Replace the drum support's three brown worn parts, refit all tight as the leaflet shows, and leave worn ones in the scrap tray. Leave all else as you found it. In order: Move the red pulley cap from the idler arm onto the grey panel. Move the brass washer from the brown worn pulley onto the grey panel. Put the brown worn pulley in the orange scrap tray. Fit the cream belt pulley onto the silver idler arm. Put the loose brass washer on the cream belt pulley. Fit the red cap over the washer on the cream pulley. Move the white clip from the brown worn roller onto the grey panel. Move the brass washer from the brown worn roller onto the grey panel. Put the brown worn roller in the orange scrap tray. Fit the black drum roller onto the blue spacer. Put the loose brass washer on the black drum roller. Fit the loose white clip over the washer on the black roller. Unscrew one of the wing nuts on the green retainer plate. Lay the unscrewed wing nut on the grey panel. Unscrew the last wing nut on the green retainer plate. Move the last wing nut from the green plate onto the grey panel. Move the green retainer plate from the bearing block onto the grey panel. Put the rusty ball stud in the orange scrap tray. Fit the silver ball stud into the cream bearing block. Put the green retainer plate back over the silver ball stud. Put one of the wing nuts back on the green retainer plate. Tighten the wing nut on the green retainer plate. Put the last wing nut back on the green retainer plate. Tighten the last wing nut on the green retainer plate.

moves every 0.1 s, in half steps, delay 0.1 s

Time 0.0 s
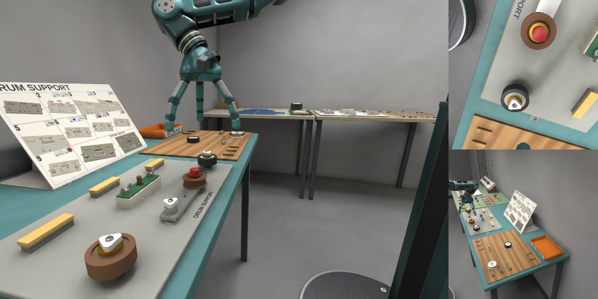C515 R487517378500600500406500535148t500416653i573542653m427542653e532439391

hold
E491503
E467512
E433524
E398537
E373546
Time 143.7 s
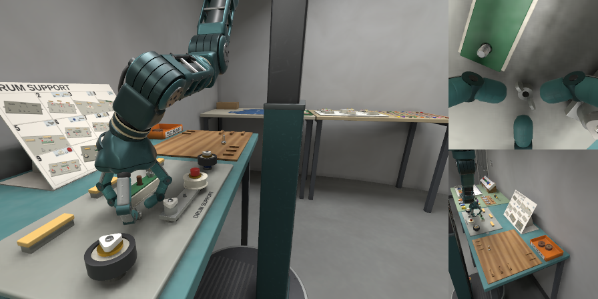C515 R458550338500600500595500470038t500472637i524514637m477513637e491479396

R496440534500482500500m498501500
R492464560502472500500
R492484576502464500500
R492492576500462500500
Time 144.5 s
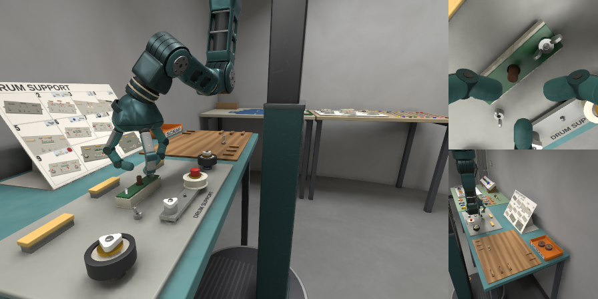C515 R456541363500600500599500514042t500470636i525514637m475514637e497492426

R494502551500474500500
R495502536500482500500
R497500519500490500500
R500500506
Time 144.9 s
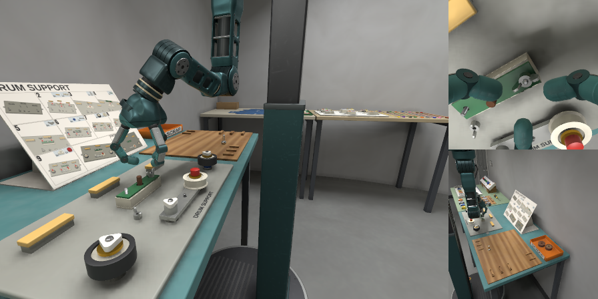C515 R455541371500600500596500528042t500470636i525514637m475514637e500493435

hold
hold
R500514500
R500526500
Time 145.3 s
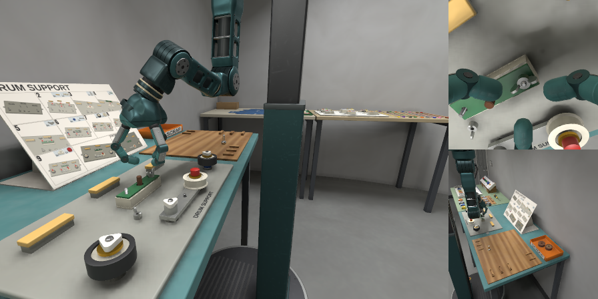C515 R455542371500600500596500528042t500470636i525514637m475514637e500493435

R500530500
R500526500
R500522500
R504516499
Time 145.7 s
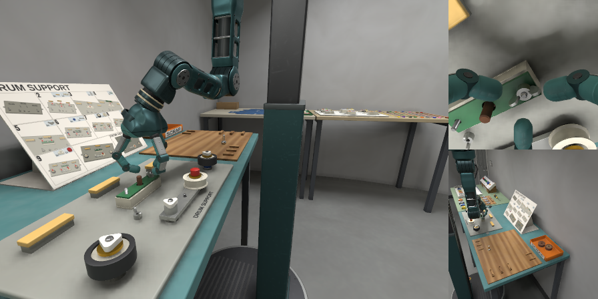C515 R455548371501600500596499528042t500470636i525514637m475514637e500493436

R518508483
R530504470
R505500478
R468500498
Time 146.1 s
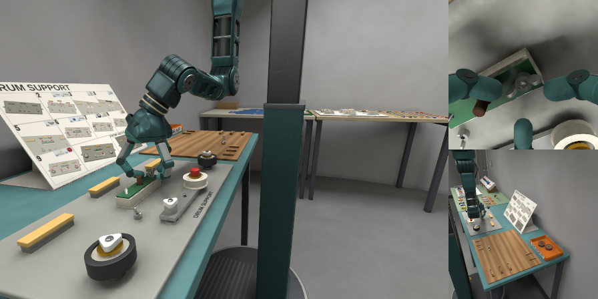C515 R458549367500600500596500528042t500470636i525514637m475514637e500493433

R449500511
R451498517
R478498528
R513498536
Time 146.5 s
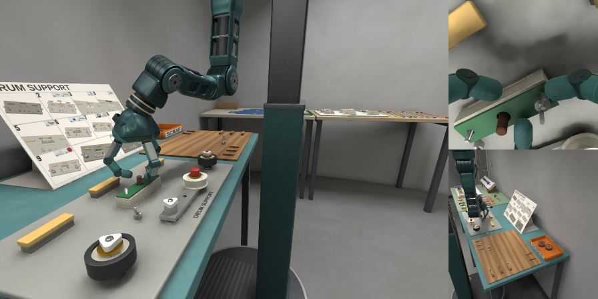C515 R450549370501600500596500528042t500470636i526515637m475514637e498493433

R537500540
R541500533
R536500505
R524500471
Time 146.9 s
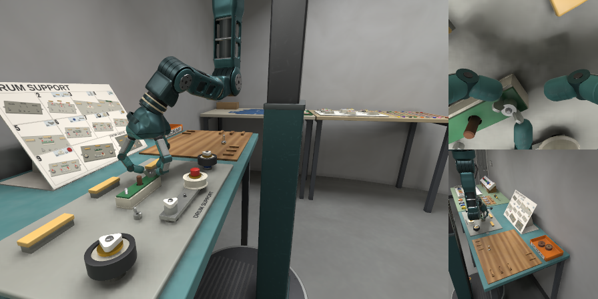C515 R457549376500600500596500528042t500470636i526515637m474515637e502494440

R514500449
R507500447
R487500466
R463500493t500501500
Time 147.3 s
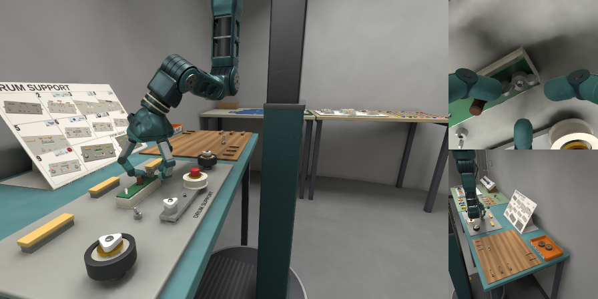C515 R458549367500600500596500528042t500470637i526515637m475515637e500493433

R450500513
R451498518
R478498528
R511500534
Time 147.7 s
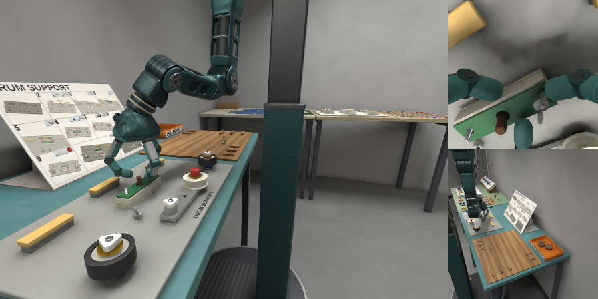C515 R450548370501600500596500528042t500471637i526515637m475515637e498493433

R534500539
R541500533
R537500507
R526500473
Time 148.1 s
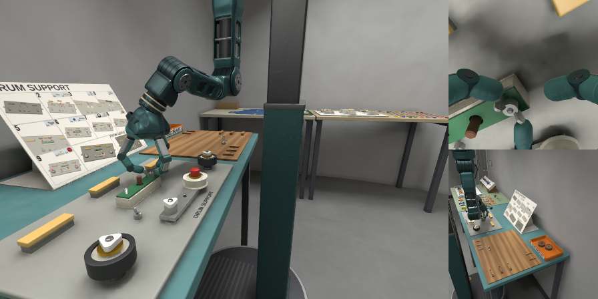C515 R457549376500600500596500528042t500471637i526515637m474515637e502494440

R516500451
R507500445
R487500464
R465500492
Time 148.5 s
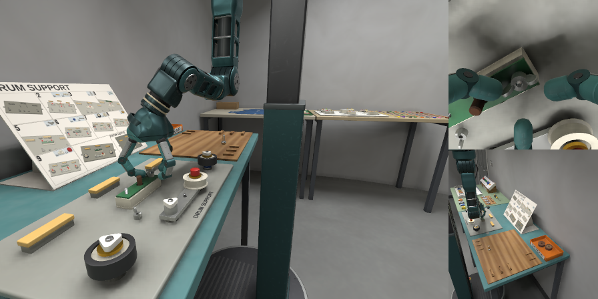C515 R458549367500600500596500528042t500471637i526515637m475515637e499493433

R450500513
R452498520
R476498529
R511498534
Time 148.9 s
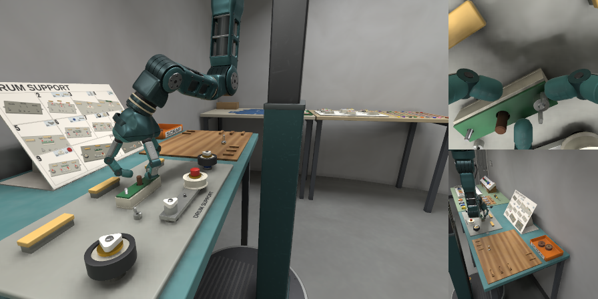C515 R450548371501600500596500528042t500471637i526515637m475515637e498493433

R534500539
R541500533
R536500505
R526500473
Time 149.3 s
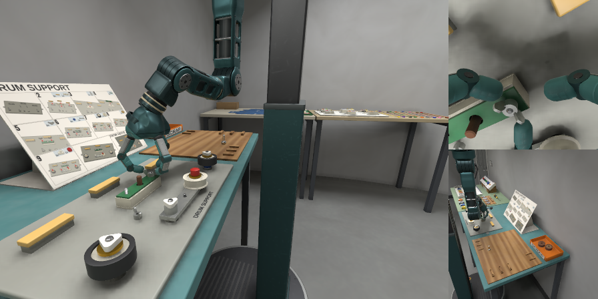C515 R457548376500600500596500528042t500471637i526515637m474515637e502494440

R516500451
R507500447
R485500465
R467500492
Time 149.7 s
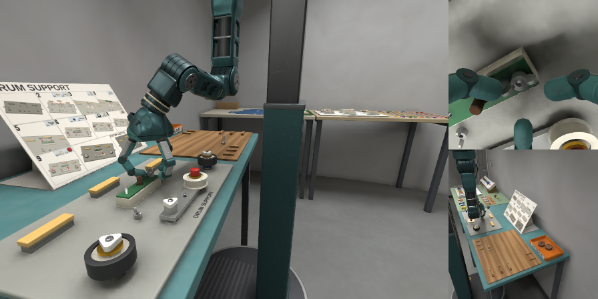C515 R458548367500600500596500528042t500471637i526515637m475515637e500493433

R470498505
R487498505
hold
hold
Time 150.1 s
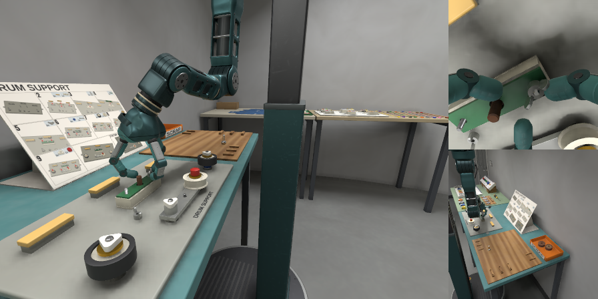C515 R454548368501600500596500528042t500471637i526515637m475515637e499493432

R477500506i500500499
R462500514
R480498526
R513498536
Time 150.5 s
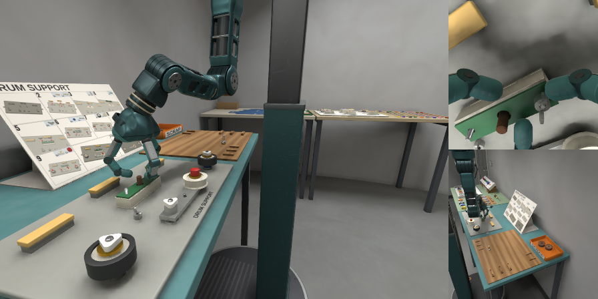C515 R450548370501600500596500528042t500471637i526515636m475515637e498493433

R535500543
R540500535
R536500505
R525500469
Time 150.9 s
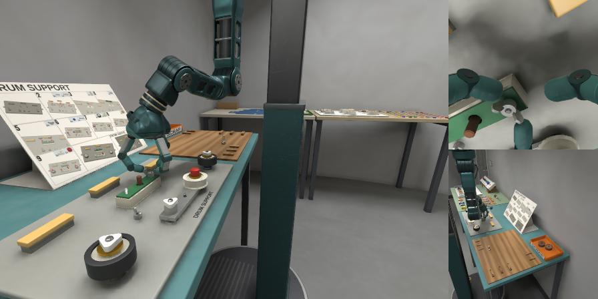C515 R457548376500600500596500528042t500471637i526515636m474515637e502494440

R516500449
R507500447
R485500467
R463500493
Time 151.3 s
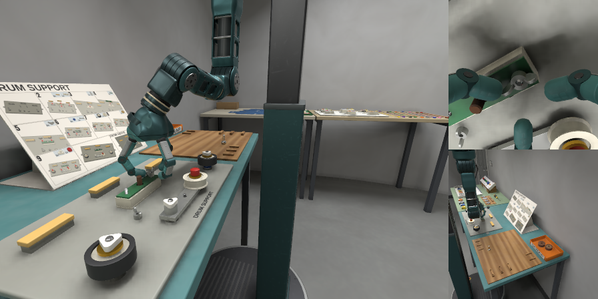C515 R457548367500600500596500528042t500471637i526515636m475515637e500493433

R450500513
R452498520
R478498528i499500501
R510500532
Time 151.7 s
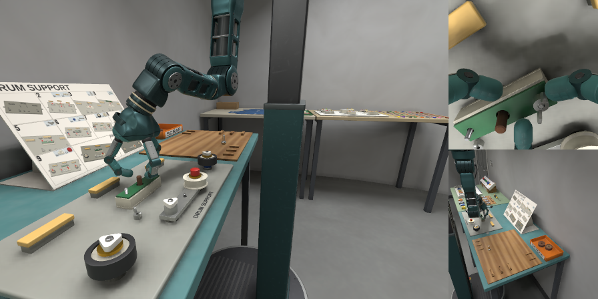C515 R450548371501600500596500528042t500471637i526515636m475515637e498493433

R534500539
R542500535
R537500507
R526500473
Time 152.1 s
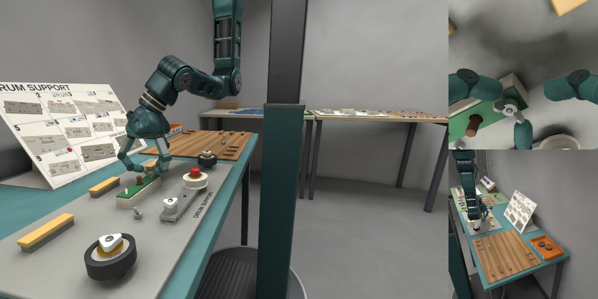C515 R457548376500600500596500528042t500471637i525515637m474515637e502494440

R516500449
R507500445
R485500465
R463500493
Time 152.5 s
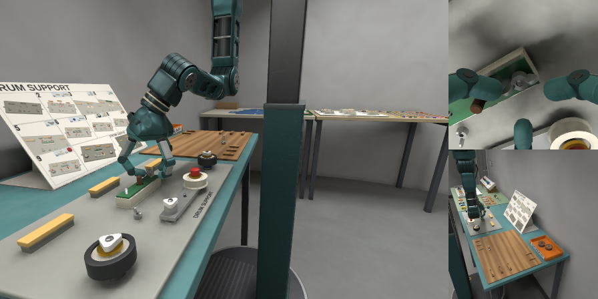C515 R458548367500600500596500528042t500471637i525515637m475515637e499493433

R450498513
R452498520
R478498528i500500499
R513500534
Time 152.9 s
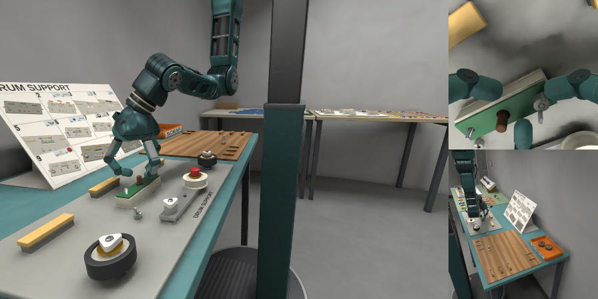C515 R450548372501600500596499528042t500471637i525515637m475515637e498493433

R534500537
R541500533
R536500505
R527500475
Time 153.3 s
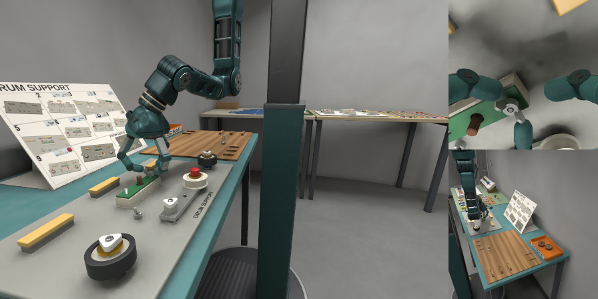C515 R457548376500600500596500528042t500471637i526515636m474515637e502494440

R515500451
R507500445
R485500465
R463500493
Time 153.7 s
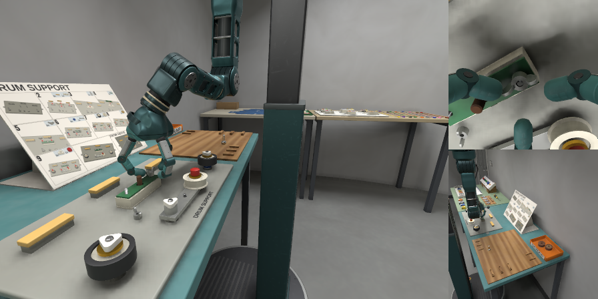C515 R457548367500600500596500528042t500471637i526515636m475515637e499493433

R452500512
R452498520
R476498529
R511500534i499499500
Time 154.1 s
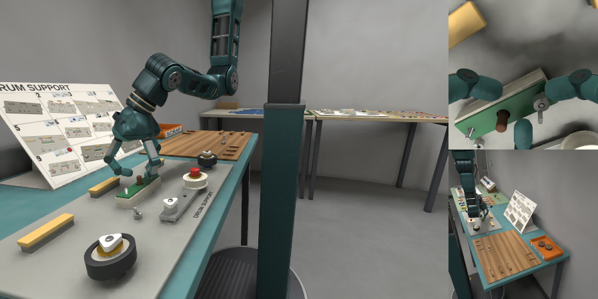C515 R450548371501600500596500528042t500471637i526515636m475515637e498493433

R536500538
R541500533
R536500505
R526500473
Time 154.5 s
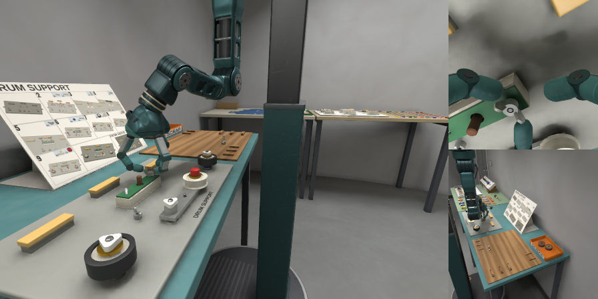C515 R457548376500600500596500528042t500471637i525515636m474515637e502494440

R516500451
R507500447
R485500465
R467500490
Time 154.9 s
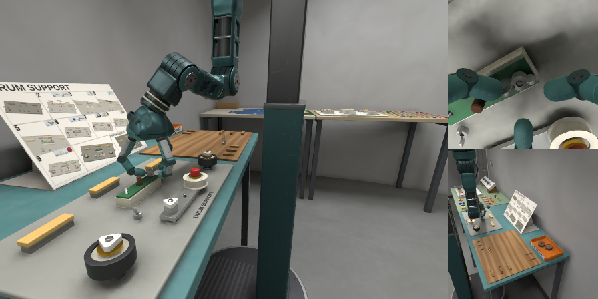C515 R457548367500600500596500528042t500471637i525515636m475515637e499493433

R470498505
hold
hold
hold
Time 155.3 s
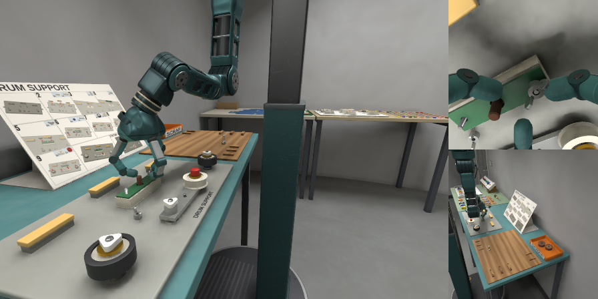C515 R454548368501600500596499528042t500471637i525515637m475515637e499493432

hold
hold
R498500500
R494500501
